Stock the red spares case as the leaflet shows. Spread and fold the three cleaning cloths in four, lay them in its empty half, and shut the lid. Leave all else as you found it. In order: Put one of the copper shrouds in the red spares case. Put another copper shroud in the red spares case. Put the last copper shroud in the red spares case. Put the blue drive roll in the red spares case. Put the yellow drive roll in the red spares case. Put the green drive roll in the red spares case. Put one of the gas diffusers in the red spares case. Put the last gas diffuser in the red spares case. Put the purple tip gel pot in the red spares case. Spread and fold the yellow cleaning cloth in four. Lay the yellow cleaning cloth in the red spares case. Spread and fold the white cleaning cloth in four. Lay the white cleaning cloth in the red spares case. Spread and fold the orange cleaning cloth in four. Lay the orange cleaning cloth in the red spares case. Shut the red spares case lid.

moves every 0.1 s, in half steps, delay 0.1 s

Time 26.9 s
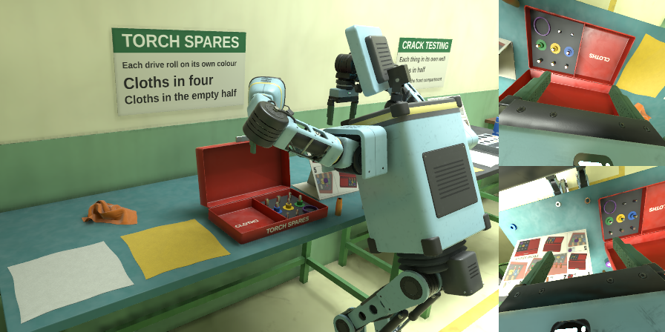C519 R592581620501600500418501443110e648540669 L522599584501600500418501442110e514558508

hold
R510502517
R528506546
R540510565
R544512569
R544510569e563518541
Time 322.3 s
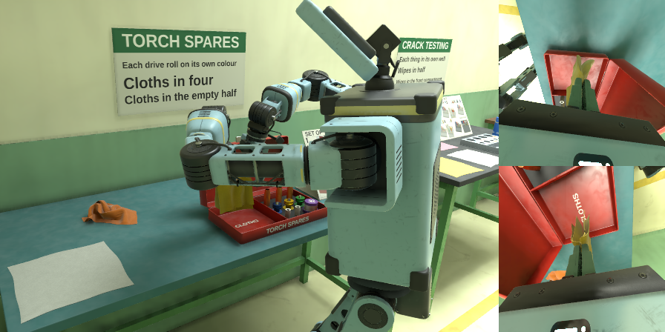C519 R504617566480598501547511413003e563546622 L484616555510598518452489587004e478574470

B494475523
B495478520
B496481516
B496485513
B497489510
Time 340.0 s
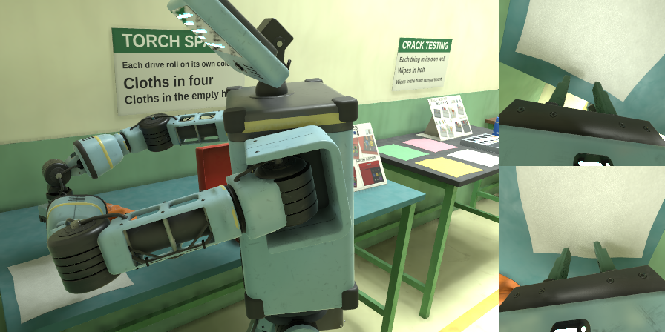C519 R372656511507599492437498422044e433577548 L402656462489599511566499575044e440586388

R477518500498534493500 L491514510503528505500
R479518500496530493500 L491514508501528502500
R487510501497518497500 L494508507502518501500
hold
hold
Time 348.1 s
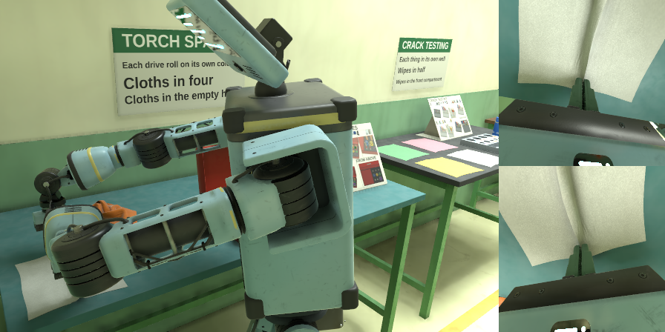C519 R366663512509599488418501443002e433584534 L399662465489598516582500557002e440588390

R504450493498496499500 L505452497501496498500
R503448490499494498500 L509450496499494498500
R503446488501494498500 L511444497500494500500
R504444487500494500500 L511444497500494500500
R503444488500494500500 L512444495500494500500
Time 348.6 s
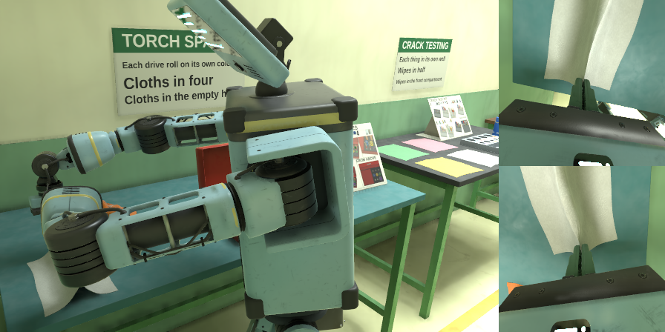C519 R367648510510599487420500441002e432575541 L401647464488598515580500560002e439581387

R501446488500492500500 L513446498500494500500
R499460481497486503500 L519460499497488503500
R495476474494480507500 L527474501494480507500
R496484470491476508500 L530482504491476508500
R497482468491476508500 L530482504491474508500
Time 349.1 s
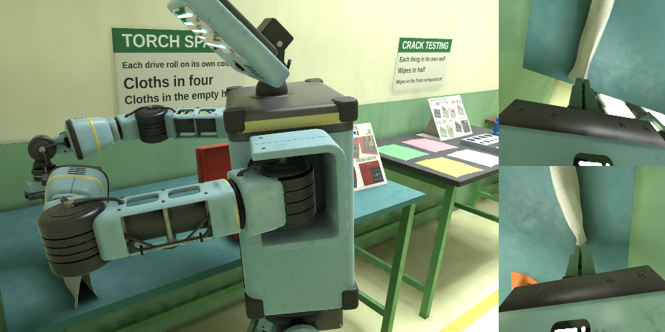C519 R367636505509599486427497432002e431569543 L405635463484598512573504568002e439575384

R497482468490476507500 L527482506491474508500
R497484466490476507500 L526484505490476507500
R500490479494484505500 L518490503493486504500
R500496492 L506496502498494501500
hold
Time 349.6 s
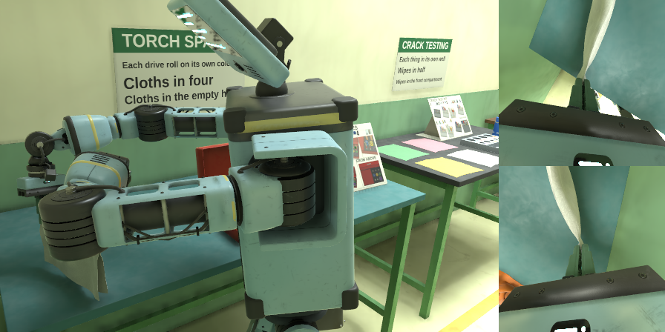C519 R366632497506598480443487419002e431567542 L412631464476597500557514581002e437572389

L500502500
hold
hold
hold
L502502501
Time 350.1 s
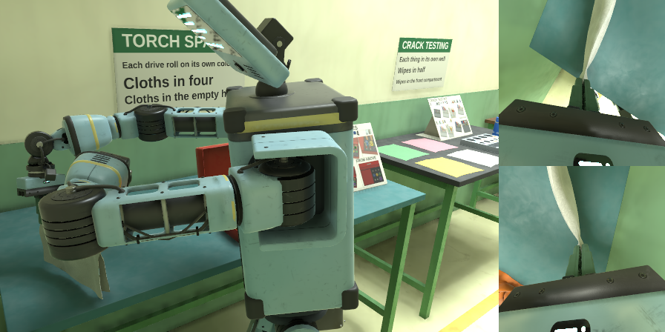C519 R366632497506598480443487419002e431567542 L412631464477597499556514581002e437572389

hold
hold
hold
hold
hold
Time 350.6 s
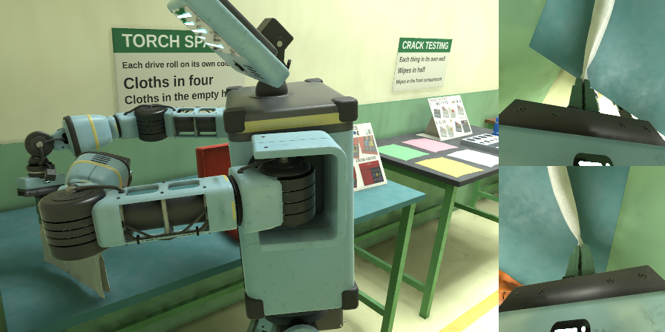C519 R366632497506598480443487419002e431567542 L413631464477597499556514581002e437572389

hold
hold
R499518502497498503500 L499518502498500501500
R499536504494498505500 L499536502
R498546506495500503500 L499544504497502503500
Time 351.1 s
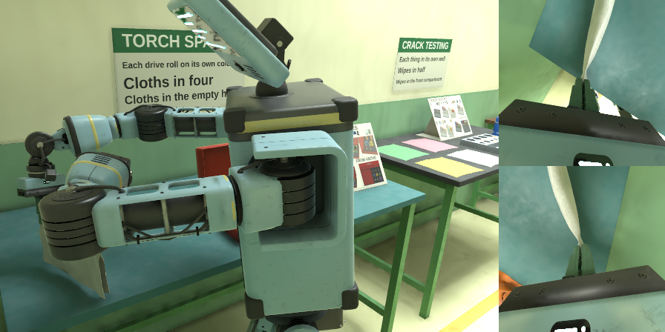C519 R366632497505598480443486419002e431568542 L413631465476597499556514581002e437572390

R498540506497500503500 L498538506497502503500
R506532514494500505500 L509532513494500505500
R516524525492500506500 L516522523494500505500
R523516536 L525514536494500505500
R528510541495500503500 L530510542495500503500
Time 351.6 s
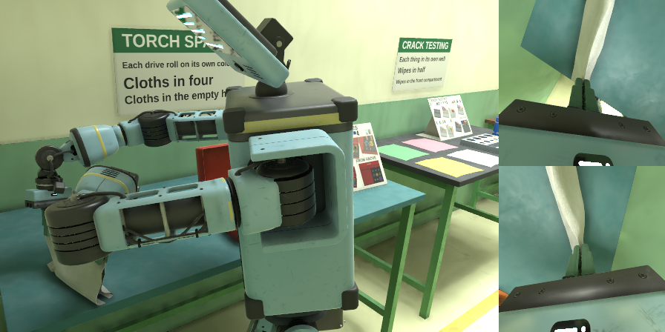C519 R367643500501597474444479420002e433573550 L414642467473596495556520580002e437577395

R530506540495500503500 L530508542495500503500e496500551
R530508540e522494560 L528508541495500503500
R528518541498500501500e522498552 L528516541
R525526543495500503500e525506549 L530526542497500503500
R528532541495500503500 L530532542497500503500
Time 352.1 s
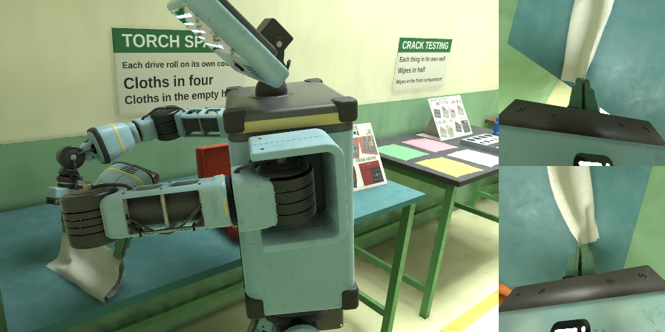C519 R375646511498596471444475421002e439573567 L422645479471595491556525579002e436579408

R526528539 L528528539497500503500
R518520524498500501500 L518518524
hold
hold
hold
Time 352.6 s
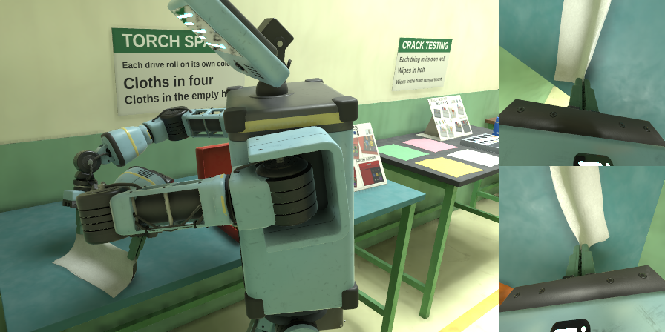C519 R380652519497595468445472422002e444575575 L427650486468594489555528579002e438582417

hold
hold
hold
hold
hold
R504512507 L504510509498500499500
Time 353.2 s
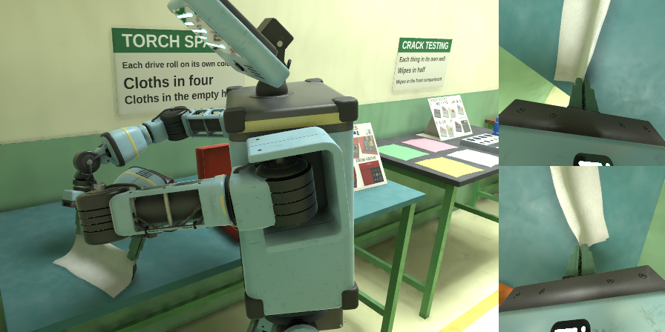C519 R380652519497595468445472421002e444575575 L427650486469594489555527579002e438582417

R510522515502500499500 L510522517498498499500
R515528521 L513528520
R511526520 L511526518
R509526513 L509526513
R507524506 L507526506
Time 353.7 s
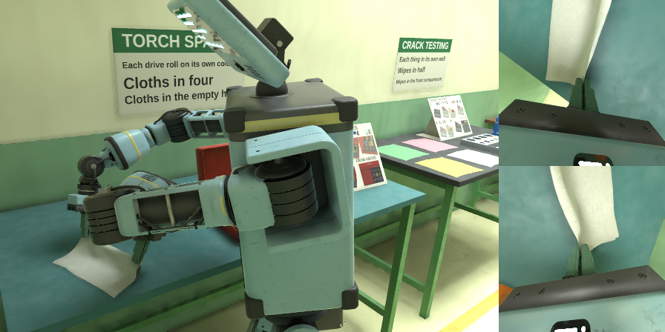C519 R383657523497595469445473421002e445577577 L429656490469594488555528579002e440586422

R503524505 L503522503
R503522505 L503520505
R501514502 L501514504
hold
L501500498
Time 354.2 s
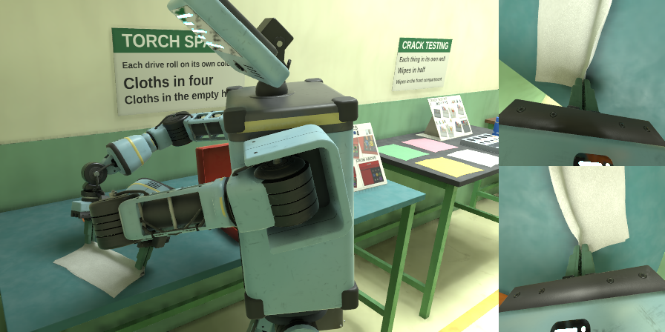C519 R384662524498595469445473421002e446580577 L430661491469594488555528579002e441589424

hold
hold
R502500501498498499521 L499500502500500500522
R501498502
L501498502
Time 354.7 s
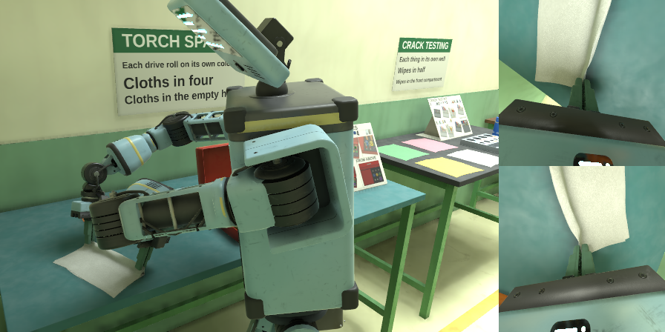C519 R384662524498595469445473421002e446580577 L431661491469594488555528579002e441589424

R501496502 L501496502
R503490503 L503488503502500499500
R504480507502500501500 L505480506
R506476508 L506476508
R507474506505500497500 L506474508503500497500
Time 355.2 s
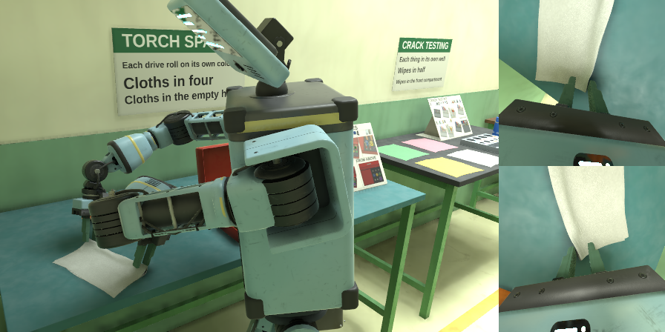C519 R384660525498595469445473421023e447579579 L431659492470595489555527579024e441588424

R500460500513500491500 L500460500513500491500
R494448492519500485500 L492448491520500487500
R495462490515500490500 L492462491515500490500
hold
hold
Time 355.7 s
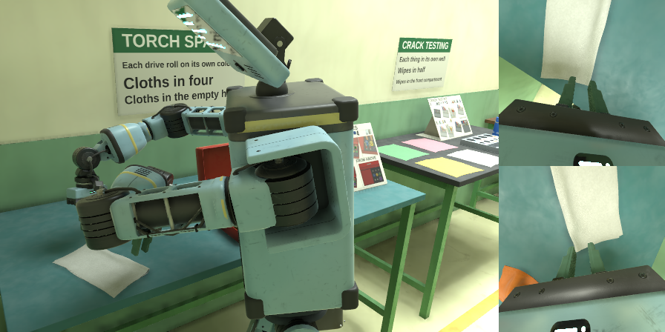C519 R384650524505598479444485418023e444572575 L431649492476597500556514581024e438584417

hold
R503496503504488499520 L491500487503486497520
R507496504508474500500 L483500472506474493500
R509496505510468501500 L478500467507468491500
R510496507512468503500 L480498469507468491500
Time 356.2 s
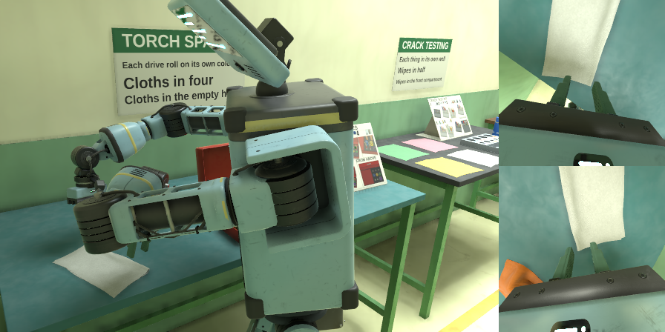C519 R385649526506598483452488413039e443572575 L429649490479598500549511587044e438585414

R510494509512468503500 L481498472505468491500
R510494509512468501500 L481498472505468491500
R509494507512468501500e495484494 L479500471507466491500
R509496505510470503500e497484497 L479500471507466491500
R515500500505470506500 L474502480505468491500
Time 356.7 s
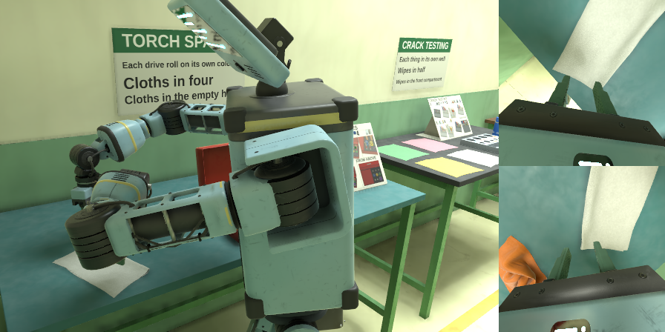C519 R387648527508600494477496403043e442569574 L424648483487599500524503597044e439587405

R520504497500470508500 L471504492505468491500
R524508495500468508500 L470506496503466488500
R525506493500468508500 L470506496503466488500
R522504490497468510500 L470506496503466490500
R521506492497470510500 L470506496503466490500
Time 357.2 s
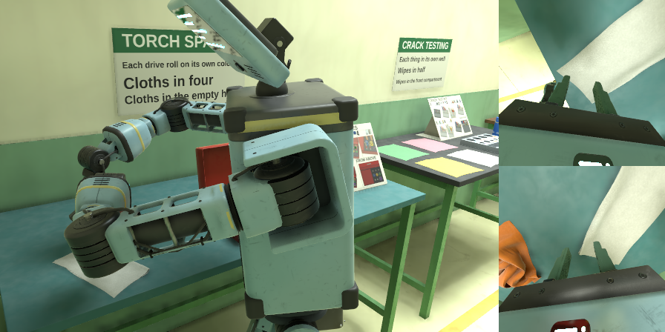C519 R393649527501600499510498400043e444568577 L416649479497600501489498599044e439590404

R523508494497470510500 L470506497503468490500
R525506493497470510500 L470506497503468490500
R523506492497468510500 L470508497503466490500
R523506492498468508500 L470506496503466488500
R524506490498470508500 L470506496503468488500
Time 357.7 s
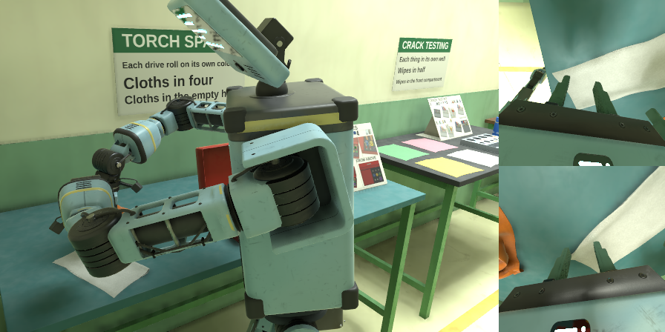C519 R399650524493600495538498408043e448568583 L408651478506600504458498591044e440591407

R522506490499470510500 L471506500503468490500
R520510483498474506500 L476510510502472494500
R516516473498480501500 L484514520501476498500
R511520468498484501500 L487518523502478499500
R511520468499484502500e488504484 L487518523502480499500
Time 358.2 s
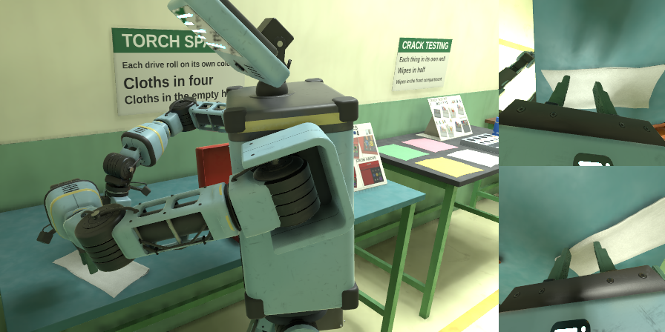C519 R404653520489599491560499420043e450569585 L401653480511599509435501576044e440592413

R513518470499482502500 L487518523502480499500
R513516470499482504500 L486516525500480500500
R513520470498484501500 L486518525500480500500
R510518472498484501500 L487516523502482501500
R507512483 L492510512502488501500
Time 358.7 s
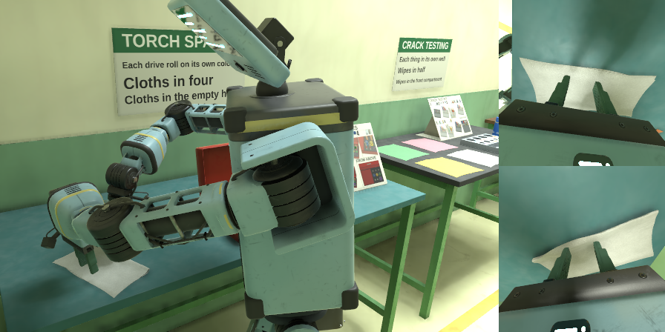C519 R408658512489599487572499431043e447572580 L397658486510599513421500562044e442592423

R504504493500496500500
hold
hold
R498510501 L498510499
R496520501 L496518499501500498500
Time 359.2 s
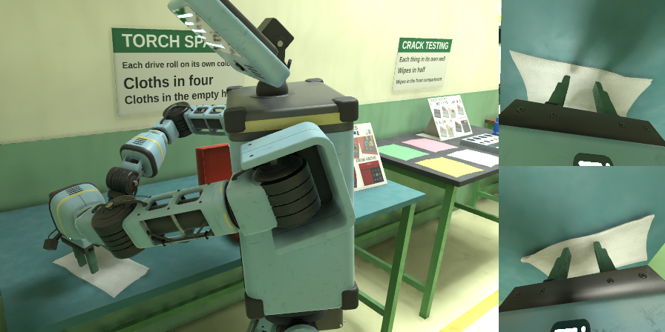C519 R409660509489598486576499435043e446573579 L396659488510599514418500557044e443593425

R496524499499500502500 L496522499
R496522499 L496520499
R500514500
R500504500 L500504500
R500500500
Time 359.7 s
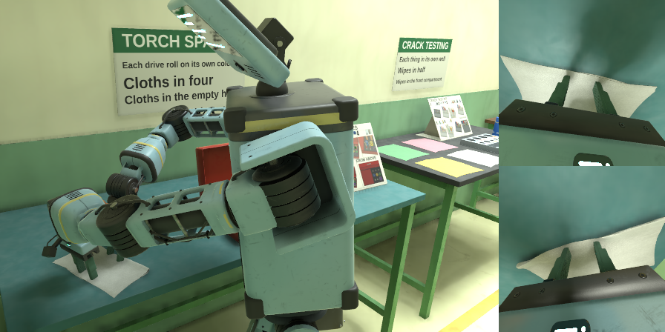C519 R408665509488598486576500434043e446576578 L395664488510598514418500557044e444594428

hold
hold
R500502500 L500502500
R500504500 L500506500
R498506499 L501508502
R498508499 L501510502
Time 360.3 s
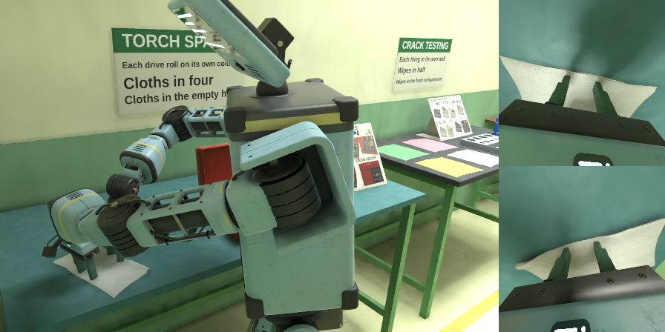C519 R408665509488598486576500434043e446576578 L395664488510598514418500557044e444594428

R498508499 L502508501
R500508500
hold
hold
R500508500502502501497 L500506500499500498497
R500506500
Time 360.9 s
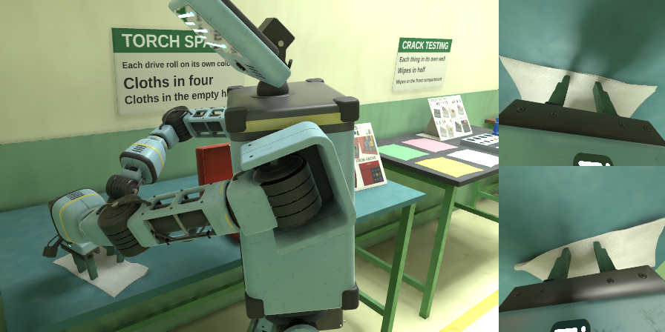C519 R408666509488598486575500434043e446576577 L395664488510598514418500557044e444594428

R498506501500500500497 L500506500500500500497
R498504501
R498504501502500501497 L501504498501500498497
hold
R499504502500500500497 L501506498498500499497
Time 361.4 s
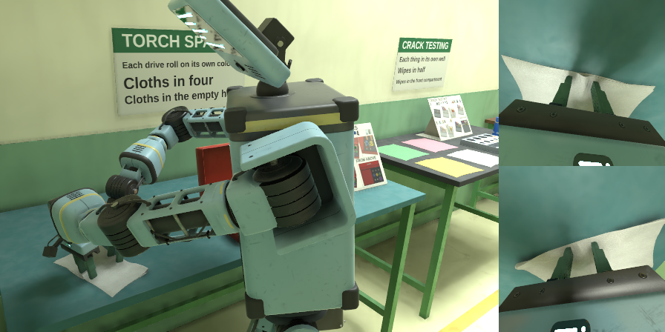C519 R408666509489598487575500434035e445576577 L395664488510598515418500558036e444594428

hold
R499506502500500500497 L501506498500500500497
hold
R499506502502500501497 L501506498501500498497
hold
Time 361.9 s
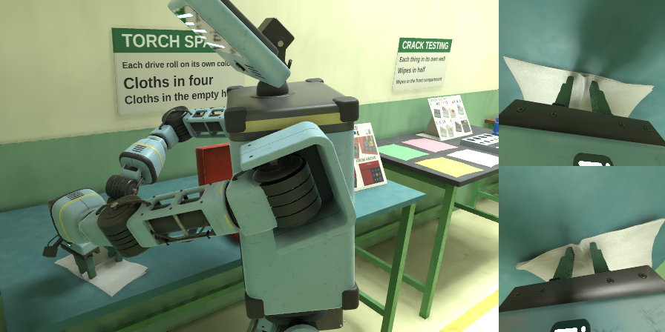C519 R408666509489598486575500434028e446576577 L395664488510598515418499558029e444594428

R499506502500500500497 L500508500498498499497
hold
R499508502500500500497 L501506498500500500497
hold
R499506502502500501497 L501506498499500498497
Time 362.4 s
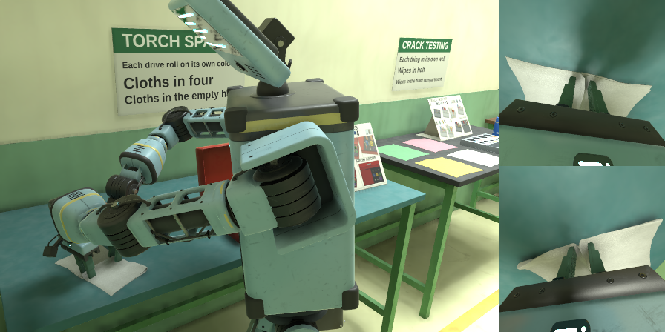C519 R408666509489598486575500434023e446576577 L395664488509599514418499557024e444594428

L501508498
R499506502500500500497 L500508500500500500497
hold
R499506502500500500497 L501506498501500498497
hold
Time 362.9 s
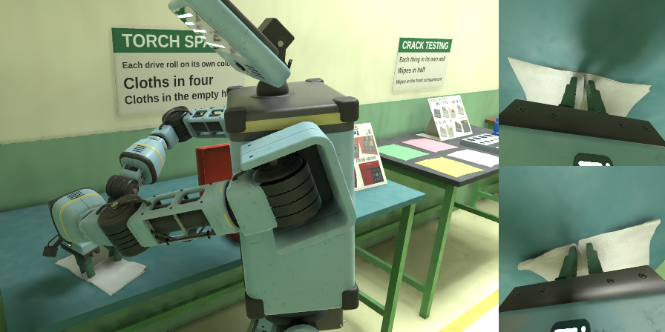C519 R408666509488598486576500434015e446576577 L395664488510598514418500558017e444594429

R499508502502500501497 L501508498498500499497
hold
R499506502500502500497 L501506498500500500497
hold
R499506502500500500497 L501508498501498498497
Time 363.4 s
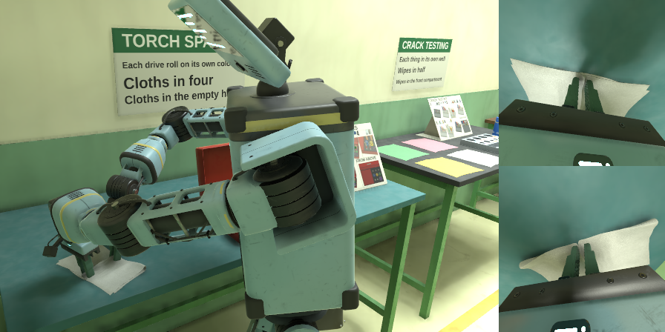C519 R408666509488598486575500434011e446576577 L395664488510599514418500558013e444594429

R499508502
R499508502502500499497 L501508498498500499497
hold
L501506498500500500497
R501506502500500500500
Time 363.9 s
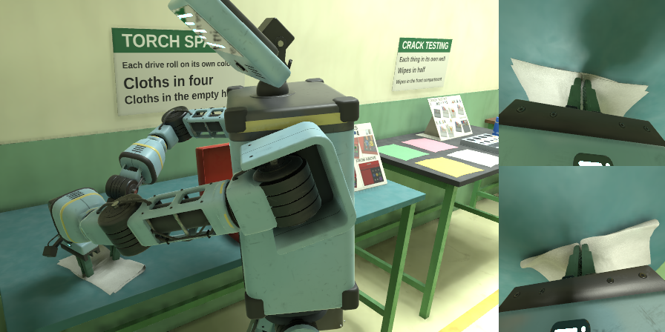C519 R408666509488598487575500434003e445576577 L395664488510599514418500557003e444594429

L501508498
R502506501500500500507
R502508501
L501508498499500498507
hold
hold
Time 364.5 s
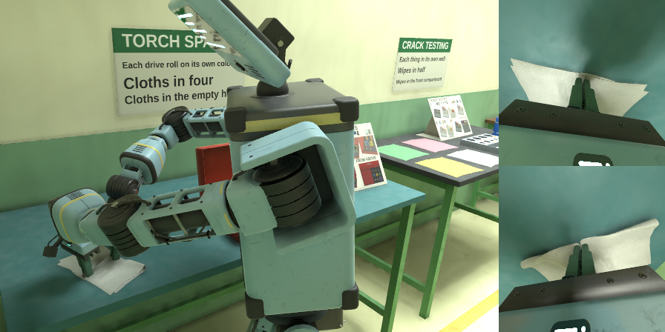C519 R408666509488598487575500434003e446576577 L395664488510598514418500557003e444594429

hold
hold
R499506502
L501506498
hold
hold
L501508498
hold
R501508502
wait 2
R500494500501500498504 L501494498500500500504
R500482500 L501482498
